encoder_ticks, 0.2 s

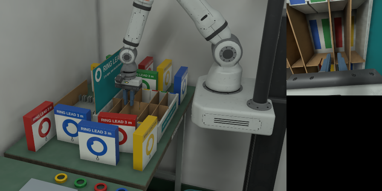R joints -5 35 129 -1 16 -77, 459 37 80, 0 0 -100, 99 -11 0, 18. Torso joints 579. Base. Camera 98 1380 772, 19 -88 -43, -98 -22 1
1986,2446,3514,2039,2231,1170,18,579,0,0,2048

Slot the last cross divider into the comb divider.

1986,2361,3517,2042,2313,1167,18,579,0,0,2048
